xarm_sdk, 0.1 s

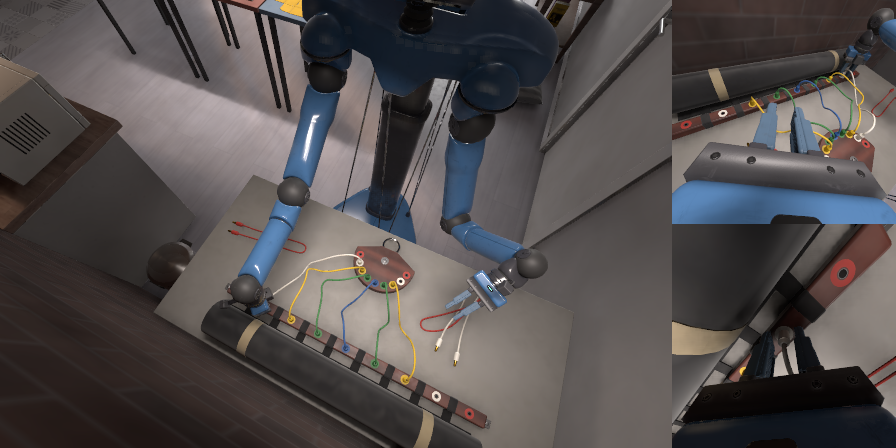R 709 -152 51, -1 0 -100, -63 -77 0, 30. L 515 369 241, 74 -51 -43, -57 -82 -1, 22. Base. Camera 774 158 1080, -38 -20 -90, -44 90 -1
right.set_servo_cartesian([709.3, -152.1, 50.9, 179.8, 0.2, -39.4])
right.set_gripper_position(274)
left.set_servo_cartesian([514.6, 368.6, 241.1, -179.2, -64.8, -35.6])
left.set_gripper_position(203)
base.move(0.0, 0.0, 0.0)

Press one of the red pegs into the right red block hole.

right.set_servo_cartesian([709.5, -152.1, 56.5, 179.7, 0.3, -57.9])
left.set_servo_cartesian([514.4, 368.6, 241.2, -179.2, -64.8, -35.6])
